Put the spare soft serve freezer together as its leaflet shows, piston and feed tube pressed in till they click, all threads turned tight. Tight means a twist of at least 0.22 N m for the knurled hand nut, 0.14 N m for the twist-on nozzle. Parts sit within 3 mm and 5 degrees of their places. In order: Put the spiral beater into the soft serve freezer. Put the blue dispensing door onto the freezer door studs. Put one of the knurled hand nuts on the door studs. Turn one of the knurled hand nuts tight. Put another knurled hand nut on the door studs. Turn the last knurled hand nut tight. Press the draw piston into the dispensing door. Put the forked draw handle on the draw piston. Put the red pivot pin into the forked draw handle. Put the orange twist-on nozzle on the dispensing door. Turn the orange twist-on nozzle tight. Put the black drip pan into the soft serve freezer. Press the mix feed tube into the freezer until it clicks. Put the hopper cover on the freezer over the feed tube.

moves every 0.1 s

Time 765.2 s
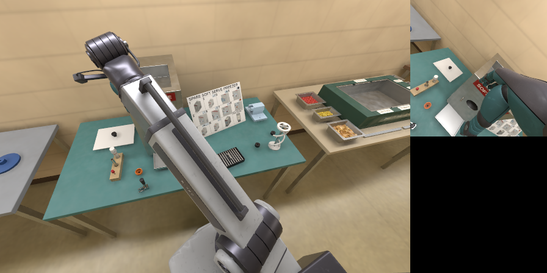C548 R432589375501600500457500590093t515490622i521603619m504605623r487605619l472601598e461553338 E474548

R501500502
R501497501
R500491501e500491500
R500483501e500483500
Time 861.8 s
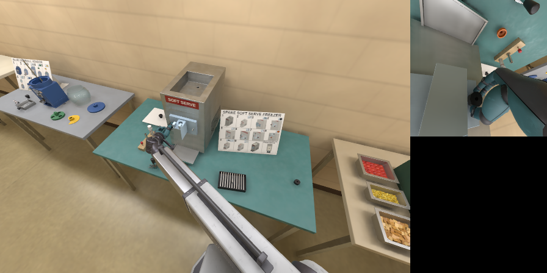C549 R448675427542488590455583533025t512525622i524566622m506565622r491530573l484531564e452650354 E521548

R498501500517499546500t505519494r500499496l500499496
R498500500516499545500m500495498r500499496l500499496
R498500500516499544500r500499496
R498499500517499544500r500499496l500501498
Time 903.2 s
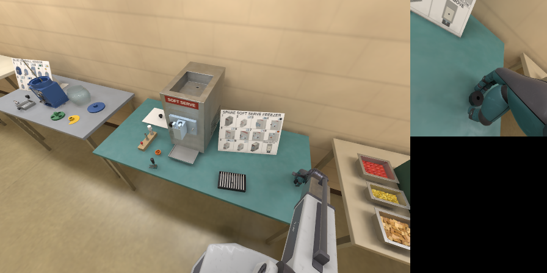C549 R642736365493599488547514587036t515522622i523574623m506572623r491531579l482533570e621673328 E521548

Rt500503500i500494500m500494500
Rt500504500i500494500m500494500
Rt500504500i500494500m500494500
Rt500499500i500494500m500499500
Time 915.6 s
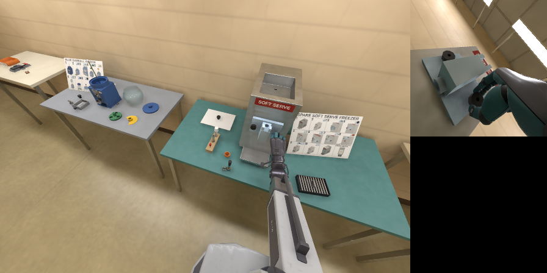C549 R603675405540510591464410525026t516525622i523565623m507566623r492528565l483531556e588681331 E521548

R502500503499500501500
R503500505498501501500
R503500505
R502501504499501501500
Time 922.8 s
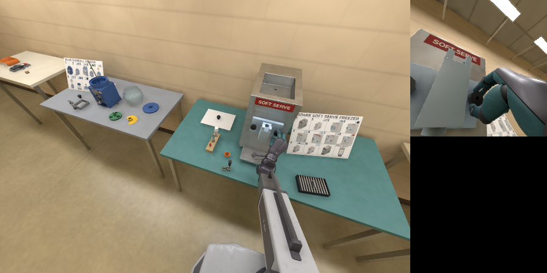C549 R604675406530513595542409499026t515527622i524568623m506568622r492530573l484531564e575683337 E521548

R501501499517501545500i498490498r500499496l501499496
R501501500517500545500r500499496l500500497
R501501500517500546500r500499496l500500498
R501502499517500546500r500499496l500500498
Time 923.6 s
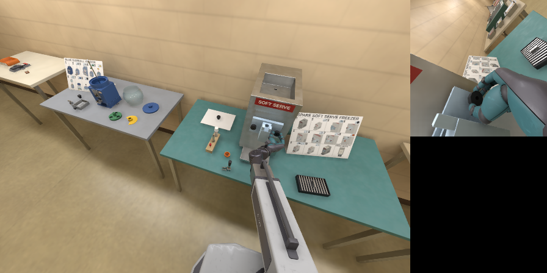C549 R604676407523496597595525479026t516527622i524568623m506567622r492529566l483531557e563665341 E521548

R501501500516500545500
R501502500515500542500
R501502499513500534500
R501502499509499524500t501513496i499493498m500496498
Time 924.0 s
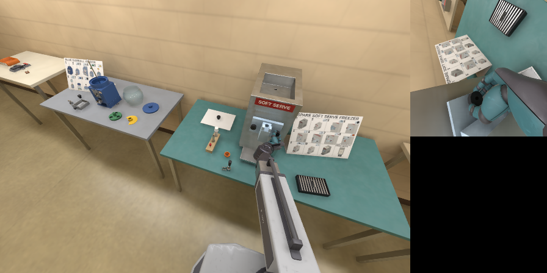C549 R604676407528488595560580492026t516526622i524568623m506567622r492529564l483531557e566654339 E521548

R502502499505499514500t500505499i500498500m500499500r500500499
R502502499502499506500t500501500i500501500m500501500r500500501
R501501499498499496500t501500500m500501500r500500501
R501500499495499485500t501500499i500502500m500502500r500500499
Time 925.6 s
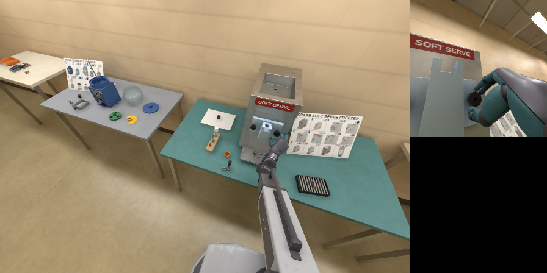C549 R604675405523521595556417505039t515520622i523574623m506574622r491531577l482531569e573677334 E521548

R499500503486501453500r500500501l500501502
R499501503486501453500
R500501503488500455500
R501501503489499458500
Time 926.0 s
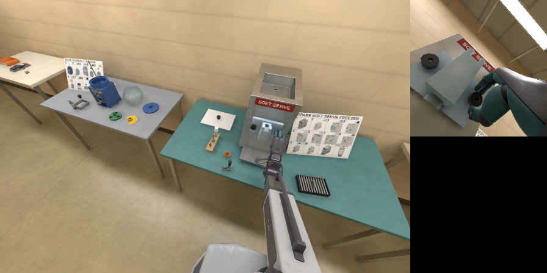C549 R603675406538518591493403522039t515521622i523574623m506574622r491532578l481532570e582680333 E521548

R501501503492498467500
R501501502494498477500
R501500501497499489500
hold
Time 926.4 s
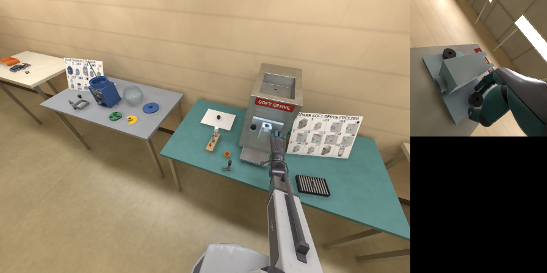C549 R603675407541513590466410528039t515521622i523574623m506574622r491531578l481532570e587680332 E521548

hold
hold
R502500501501500502500t500503500i500496500m500498500
R502500501502500504500t500504500i500495500m500496500
R501500501502500504500t500504500i500495500
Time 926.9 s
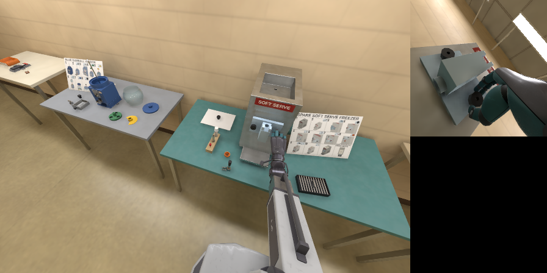C549 R604675407540513591469409527033t515523622i523570623m506571622r491531578l481532570e587680333 E521548

R501500501502500505500t500504500i500495500m500496500
R501500501502500507500t500499500i500495500m500496500
R501501500503500509500m500496500
R501501500507500518500t501503499m499500500
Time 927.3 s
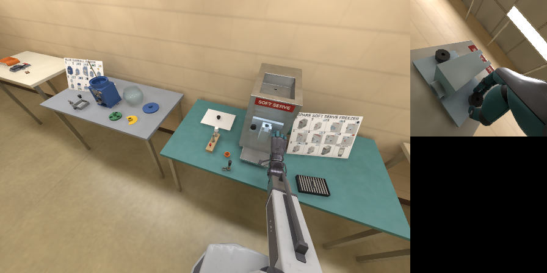C549 R604675407539514591480405523030t515523622i524567623m506568623r491531578l481532570e586681333 E521548

R502501500511500528500t501511498i499494499m500497499r500499497l501500498
R503501500514500536500t501517496i499491498m500493498r500499496l502499496
R503501499516500542500t501517495i499490497m500491497r500499496
R503502499517501545500t501517495i498489497m500490497r500499496l502500496
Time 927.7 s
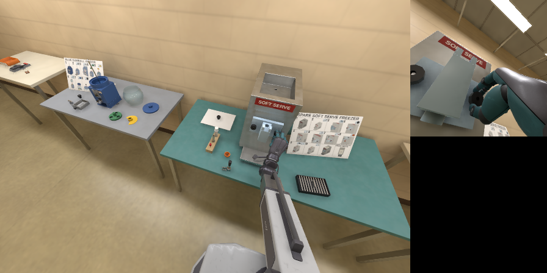C549 R604675407531514594526403505026t515527621i524566623m506568623r491531575l482531567e578683336 E521548

R503502500517501546500r500499496l502500496
R502502499517501545500r500499496l501500496
R502502499517501545500r500499496l501499496
R502502500517500546500r500499496l500499496
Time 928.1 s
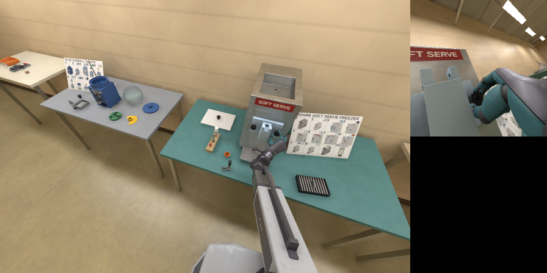C549 R604675407524507597584449483025t516527621i524567623m507568623r492529570l484531561e568679340 E521548

R502502500517500546500i498488498r500499496
R501503500517500545500r500499496l500500498
R501503500517500545500r500500496l500501498
R501502500516500545500
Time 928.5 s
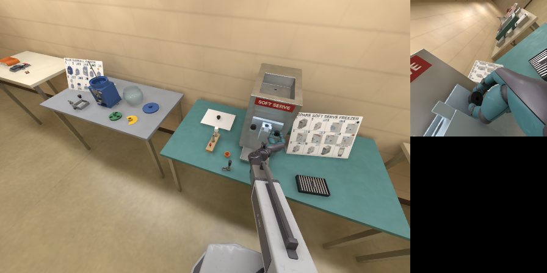C549 R604675407522497597596516479025t517527622i525566623m507568623r492528566l483531557e563668342 E521548

R501502501516500546500
R500502501516500545500r500500497l501500500
R500502500516500542500
R501503500513499534500
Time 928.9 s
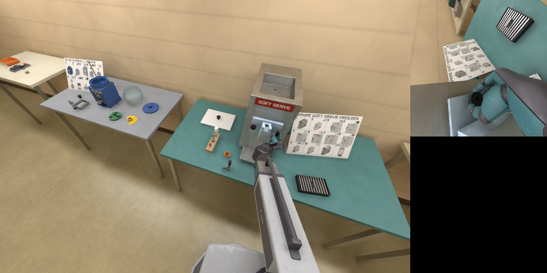C549 R604675407527489596567574489025t517526622i524565623m507567623r492528565l483531556e565656340 E521548

R501503500509499524500t499513496i498492498m499494498
R501502500505499514500t500505499i500498500m500498500r500500499
Rt500501500i500501500m500501500r500500501
R500501500498499496500t500501500i500502500m500502500
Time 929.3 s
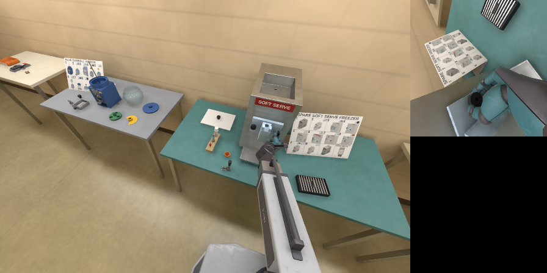C549 R604676407529487595552585495028t517524622i525566623m507567623r492528565l483531556e568653338 E521548

R500500500495499486500t500501500i500502500
R501500499492498473500t499500499m500502500r500500499
R502499498489496462500t499498499i500503500m500503500
R502499498486496456500t498495499i499508499m500506500r500500503l500500502
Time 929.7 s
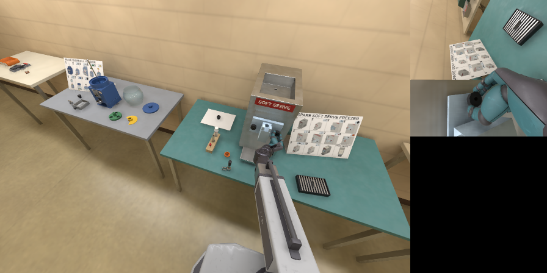C549 R604676406520490598582556489033t517522622i525570624m507571623r492528566l483531556e566658338 E521548

R502499498484496453500i499508499r499501505l499500508
R502498498483496452500t499498500i499504499r500501505l499500506
R502498498483496452500t499501500l499501509
R502497499483497453500i500499500r500501503
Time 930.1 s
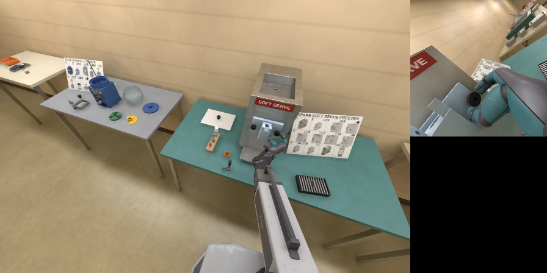C549 R604676405512502599599498489041t516519622i524575623m507575623r492529571l482531564e567669336 E521548

R501497500482498453500r500501503l500502504
R500498501482500453500r499501503l500501502
R500498501483501452500r499501503l500501502
R499499502484501452500r499501503
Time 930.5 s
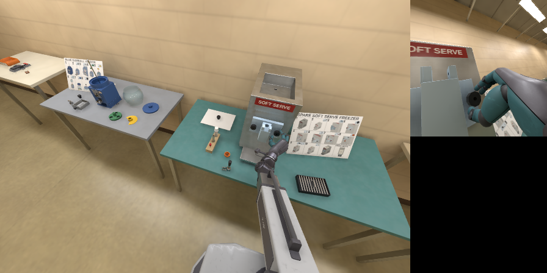C549 R604675405519519596570428500040t515520621i524574623m507575623r491531576l481532568e572675335 E521548

R498499503484501452500
R499500503485501451500r500500501l501500501
R499500503486500451500
R499501503488499453500l501500501
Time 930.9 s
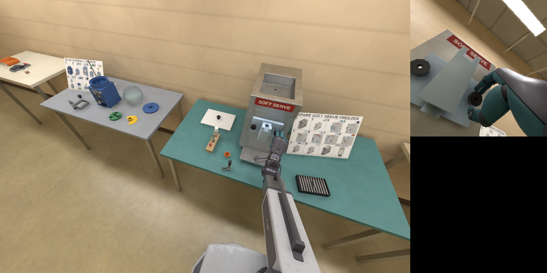C549 R604675406535520592509402518040t515520621i524574623m507575623r491531578l482532569e579680334 E521548

R499501503489499457500l500500501
R500501503492499466500
R500500502494499477500l500500501
R501500501497499488500
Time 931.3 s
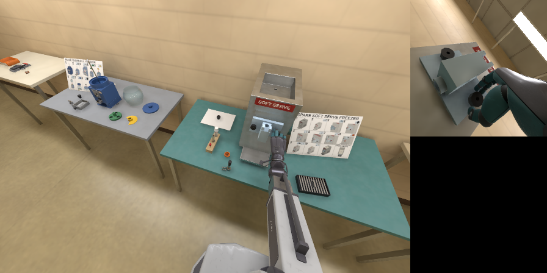C549 R604675407541514590470409527040t515520621i524574623m507575623r491531578l482532570e587680333 E521548

R501500501499499495500
hold
hold
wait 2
R501500500501500502500t500503501i500495500m500496500
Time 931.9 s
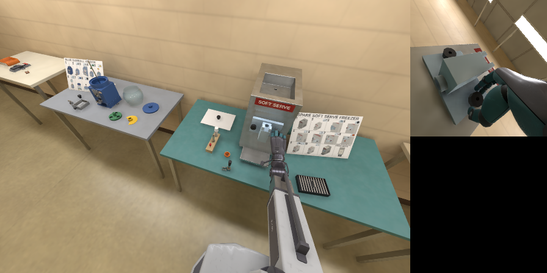C549 R604675407541512590466410528039t515520622i524574623m507575623r491531578l482532570e588680333 E521548

R501500500501500504500t500506501i500493500m500495500
R500500501501500505500i500493500m500495500
R500500501502500505500t500505500i500495500m500495500
R501500500503500506500t500501500i500497500m500497500
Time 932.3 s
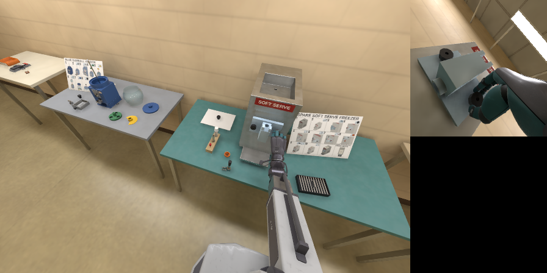C549 R604675407540513591472407525029t515525623i524568623m507569623r491531578l482532570e587680333 E521548

R502501500504500509500t501507498i499495499m500498499r500500499l501500500
R502501500507500518500t502513496i499493498m499495498r500499496l501499497
R502501500510500528500t502517494i499490498m499492497l502499496
R502501499514500537500r500499496
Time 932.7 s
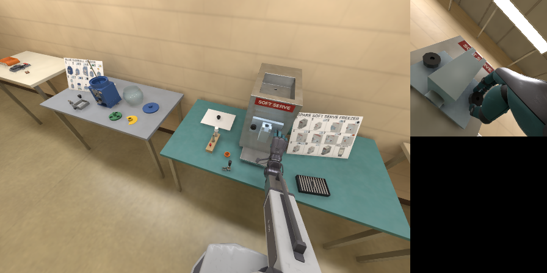C549 R604675407536514592496401517026t515527622i524567623m506569623r491530576l482531567e583682335 E521548

R502501499516500542500t502517495i498489498m500491497r500499496l502500496
R502501499517500545500r500499496l501500496
R502502499517501545500r500499496l501499496
R502502499517501546500r500499496l501499496
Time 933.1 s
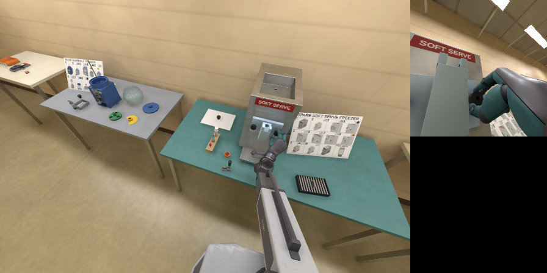C549 R604675407527511596562422491026t516528622i524568623m507569623r491529571l483530562e573682339 E521548

R502502499517501546500i498488497r500499496l501500496
R501502500517500546500t500516495r500499496
R501502500517500546500r500499496
R501502500517500546500r500500496l500501499
